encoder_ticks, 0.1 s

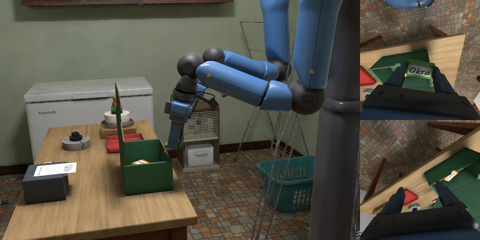R joints -29 -16 126 -10 -85 41, 390 -84 1014, 44 5 -90, 18 97 14, 80. L joints -15 -4 115 -2 -98 4, 436 127 998, 22 -2 -98, 19 98 2, 65. Torso joints 838. Base. Camera 457 1153 1351, -4 -96 -27, -100 4 -2
1713,1861,3479,1935,1079,2509,80,1873,1997,3359,2022,930,2090,65,838,0,0,2048

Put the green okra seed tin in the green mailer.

1715,1862,3478,1936,1079,2508,80,1820,2098,3241,2008,912,2260,55,838,0,0,2048
